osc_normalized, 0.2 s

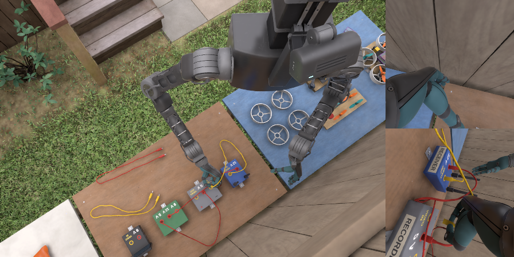R 436 -224 94, 89 -10 -45, 10 99 -2, 0, tips 18 37 106, 18 58 108, 6 45 62, -10 44 55. L 396 106 174, 25 -58 -78, -44 -78 44, 96, tips 15 12 123, 21 -106 124, 4 -106 125, -13 -107 122. Base. Camera 545 -295 1530, -28 -1 -96, 2 100 -2

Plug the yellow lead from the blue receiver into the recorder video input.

[0.002, -0.003, -0.028, 0.006, -0.054, 0.001, 1.00, 0.000, 0.000, 0.000, 0.000, 0.000, 0.000, 0.000, 0.000, 0.000, 0.000, 0.000, 0.000, 0.000, 0.000, 0.000, 0.000, 0.000, 0.000, -1.00, 0.000, 0.000, 0.000, 0.000, 0.000, 0.000, 0.000, 0.000, 0.000, 0.000, 0.000, 0.000, 0.000, 0.000, 0.000]
